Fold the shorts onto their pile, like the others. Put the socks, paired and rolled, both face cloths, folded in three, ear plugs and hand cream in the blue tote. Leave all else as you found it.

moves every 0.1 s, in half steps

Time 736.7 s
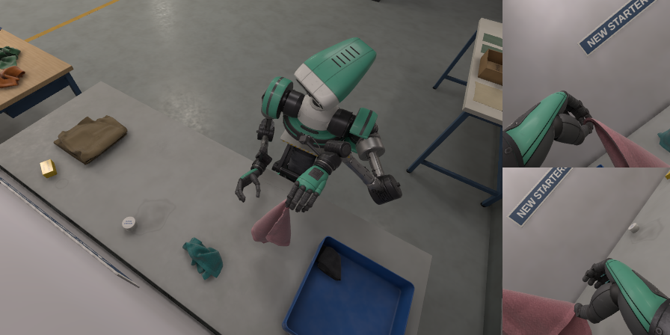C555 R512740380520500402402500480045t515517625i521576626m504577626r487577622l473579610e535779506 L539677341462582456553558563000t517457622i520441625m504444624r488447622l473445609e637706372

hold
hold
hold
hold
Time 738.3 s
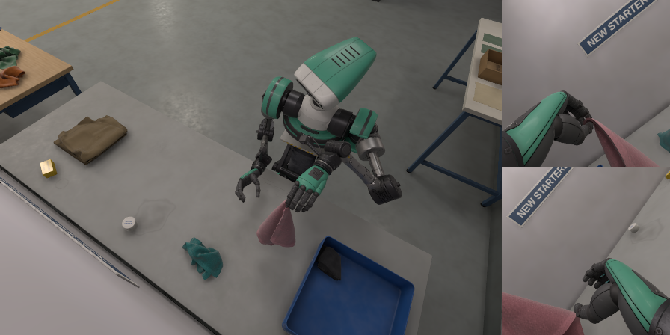C555 R512740380520500402402500480045t515517625i521576626m504577626r487577622l473579610e535779506 L539677341462582456553558563000t517457622i520441625m504444624r488447622l473445609e637706372

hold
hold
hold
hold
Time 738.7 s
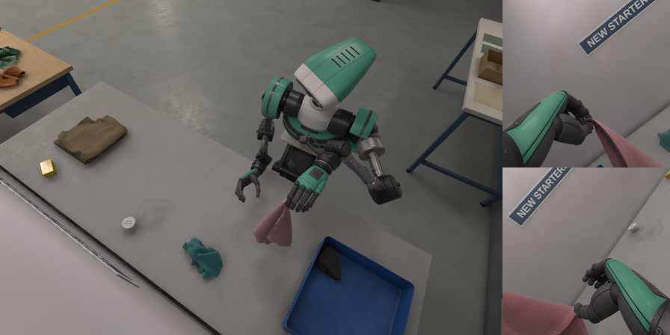C555 R512740380520500402402500480045t515517625i521576626m504577626r487577622l473579610e535779506 L539677341462582456553558563000t517457622i520441625m504444624r488447622l473445609e637706372

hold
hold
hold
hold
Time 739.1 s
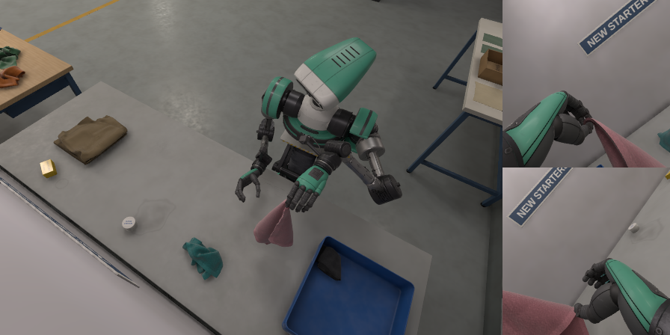C555 R512740380520500402402500480045t515517625i521576626m504577626r487577622l473579610e535779506 L539677341462582456553558563000t517457622i520441625m504444624r488447622l473445609e637706372

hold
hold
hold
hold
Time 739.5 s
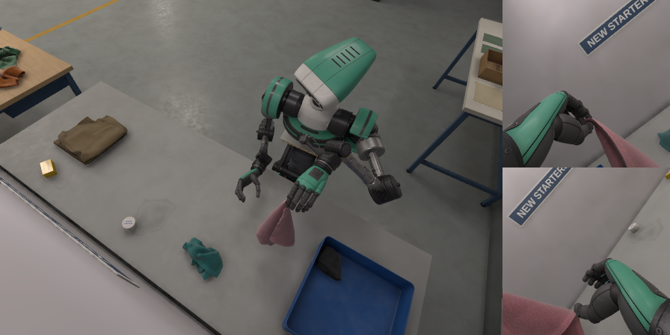C555 R512740380520500402402500480045t515517625i521576626m504577626r487577622l473579610e535779506 L539677341462582456553558563000t517457622i520441625m504444624r488447622l473445609e637706372

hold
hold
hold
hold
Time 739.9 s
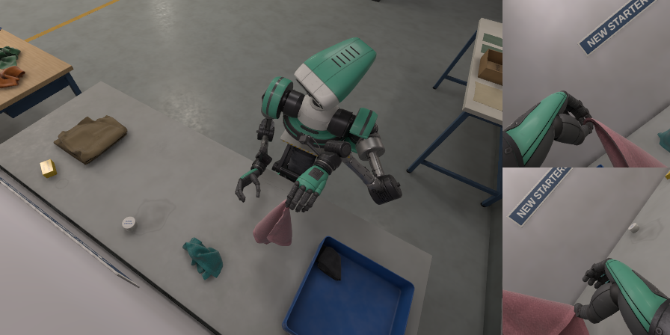C555 R512740380520500402402500480045t515517625i521576626m504577626r487577622l473579610e535779506 L539677341463582456553558563000t517457622i520441625m504444624r488447622l473445609e637706372

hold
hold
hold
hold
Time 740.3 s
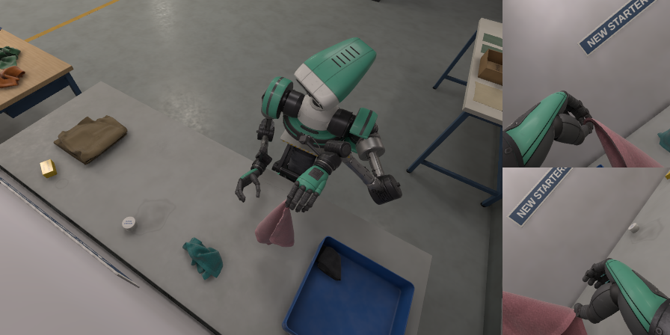C555 R512740380520500402402500480045t515517625i521576626m504577626r487577622l473579610e535779506 L539677341462582456553558563000t517457622i520441625m504444624r488447622l473445609e637706372

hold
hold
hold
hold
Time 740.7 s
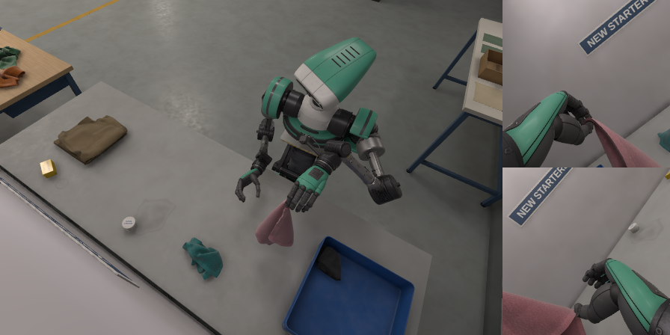C555 R512740380520500402402500480045t515517625i521576626m504577626r487577622l473579610e535779506 L539677341463582456553558563000t517457622i520441625m504444624r488447622l473445609e637706372

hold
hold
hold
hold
